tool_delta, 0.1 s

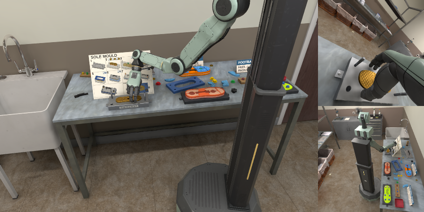R -182 772 1247, -12 99 1, -20 -2 -98, 82, tips 19 5 149, 31 107 150, 8 107 150, -13 49 79. Base. Camera 825, -2 57 82, 100 4 0

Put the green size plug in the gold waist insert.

R499500492500500500501t500500500i500500500m500500500r500499501 B500500500
